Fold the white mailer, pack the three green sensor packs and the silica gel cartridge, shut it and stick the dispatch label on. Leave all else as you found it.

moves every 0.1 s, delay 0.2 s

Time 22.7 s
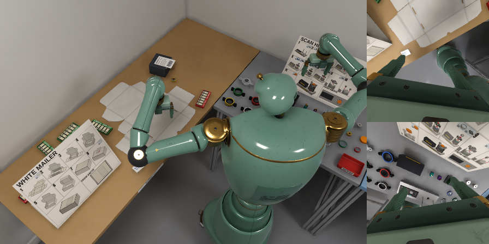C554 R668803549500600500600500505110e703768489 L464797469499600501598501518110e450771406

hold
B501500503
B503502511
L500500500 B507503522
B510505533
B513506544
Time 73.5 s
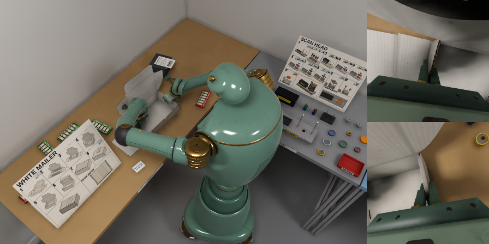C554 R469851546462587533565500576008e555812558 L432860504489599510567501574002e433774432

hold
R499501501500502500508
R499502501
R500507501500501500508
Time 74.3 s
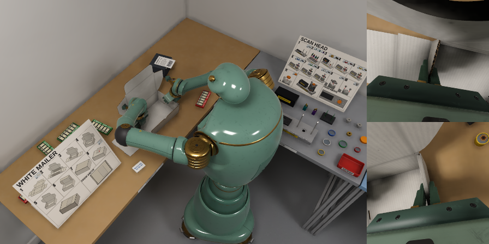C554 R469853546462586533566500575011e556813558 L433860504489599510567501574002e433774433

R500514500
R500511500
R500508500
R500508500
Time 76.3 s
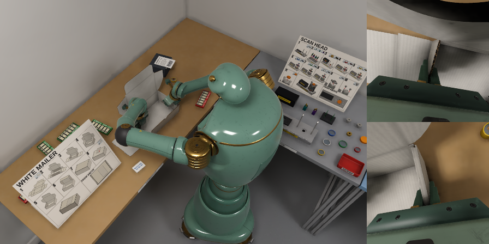C554 R469858547463587533566500575010e556814556 L433860504489599510568501574002e433775433

R499510500
hold
hold
hold
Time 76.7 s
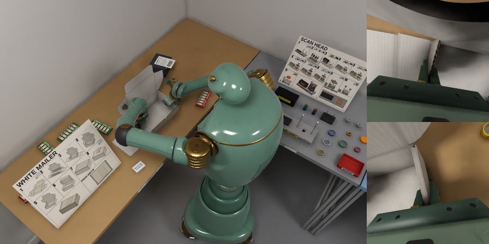C554 R469859547464587532566500575010e556814556 L433860504489599510568501574002e433775433

hold
R499510500
hold
hold
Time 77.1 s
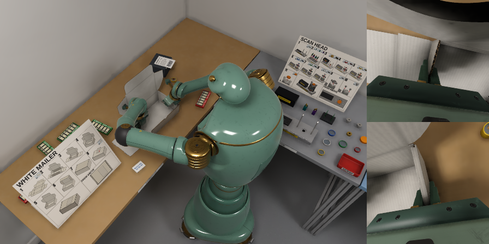C554 R469859547464587532566500575010e556814556 L433860504489599510568501574002e433775433

hold
hold
hold
hold
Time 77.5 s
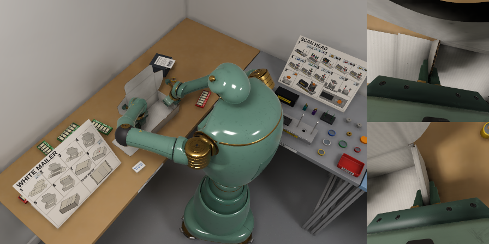C554 R469859547464587532566500575010e556814556 L433860504489599510568501574002e433775433

hold
hold
R499510500
hold
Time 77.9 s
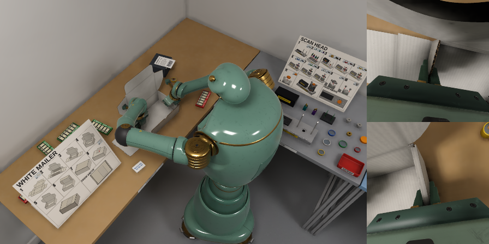C554 R469859547464587532567500575010e556814556 L433860504489599510568501574002e433775433

hold
hold
R499505500501500501506 L500502500499501499506
R500501501 L501501500
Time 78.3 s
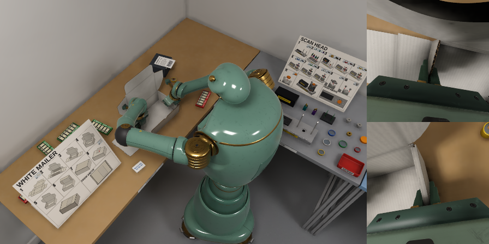C554 R469859547464587532567500575010e556814556 L433860504489599510568501574002e433775433

R503500503 L505501503499500499500
R508500506501499501500 L510501506
R516500512 L519501510500499500500
R521500516501499501500 L526501513
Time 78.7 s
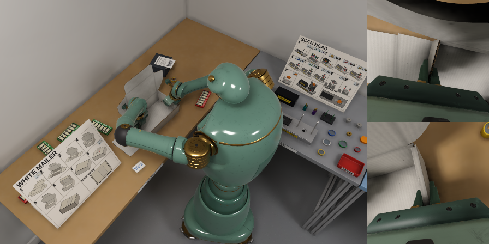C554 R470859547464587532566500575010e558814557 L433860505489599509567501574003e433774434

R524500519501499501500 L529501515500499499500
R523501518501499501500 L527501515500499499500
R518501514 L522501512
R512501510 L515501508500499499500
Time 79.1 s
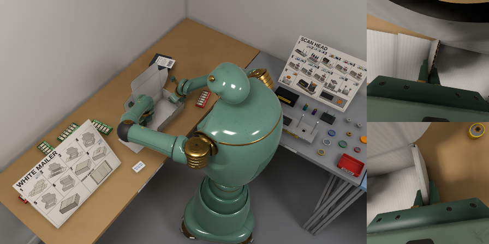C554 R479858553462587531564500577009e569812562 L443860510489599509566500575003e436774440

R506503506501501501506 L509501504
R502506503
hold
hold
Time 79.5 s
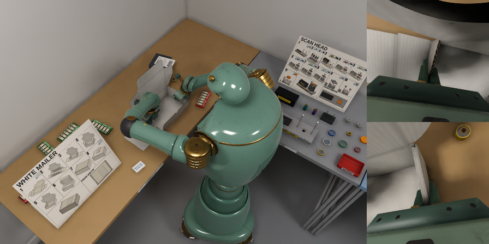C554 R483858556462587530563500578009e572811564 L448860512489599509565500576003e438774443

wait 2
L502498501500501500514
L503493499500501500523
L510483489500500500500
L516474477501499500491e490473483
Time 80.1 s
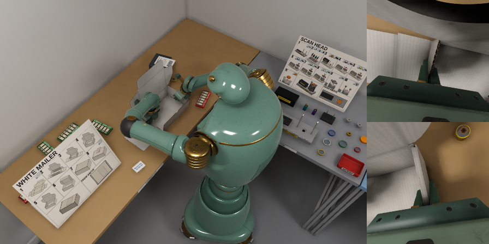C554 R483858556462587531563500578009e572811564 L449859512489599509565501576023e437774443

L520467468500499499500
L521464462498499497483
L523464459496500495500
L526471460495500494500
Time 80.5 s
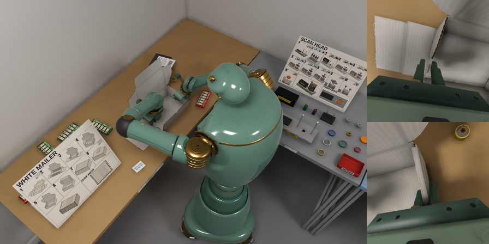C554 R483858556462587531563500577009e572811564 L455848502489599510565500576002e433762434

L536488466495500495500
L541507474496500496500
L525525485
L501533494
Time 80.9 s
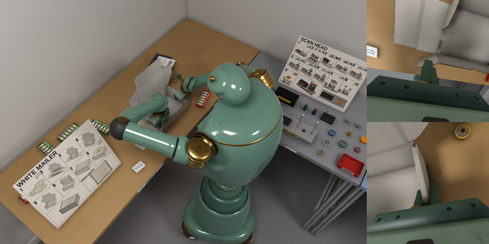C554 R483858556462587531564500577009e572811564 L468840486495600504565500576000e432756429

L478525500
L466511503
L465502508
R500506501501500501500 L472501513
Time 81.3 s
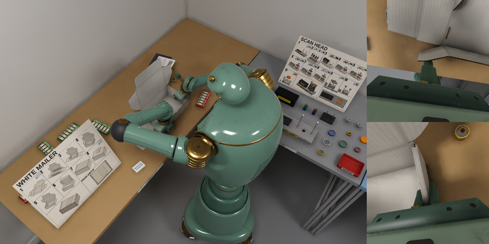C554 R483858556462587531564500577009e572811564 L466850483497600503565500576000e431763427

L477500519
L483500524
L489500529
L496500532
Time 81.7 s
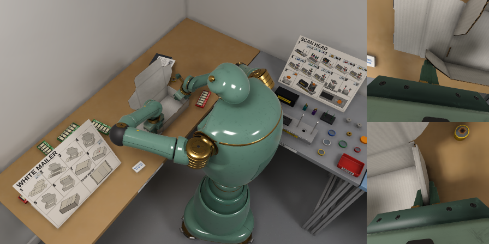C554 R483858557462587531564500577009e572811564 L455850490497600503565500576000e431764428

L504500532
L510500530
L516500525
L521500520
